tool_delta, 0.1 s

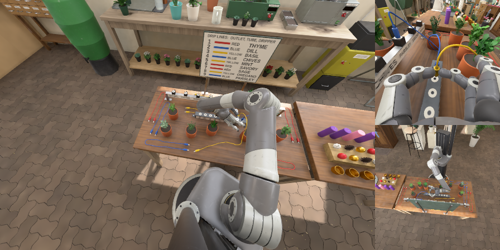R 370 768 502, 93 36 -9, -8 -5 -100, 6, tips 0 -17 159, 30 95 176, 0 12 160, -30 97 176. Base. Head 35 61. Camera 857, 0 87 49, 100 0 0

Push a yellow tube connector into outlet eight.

R492499504501500500494t500516490i500500500m500476484r500500500 B500500500
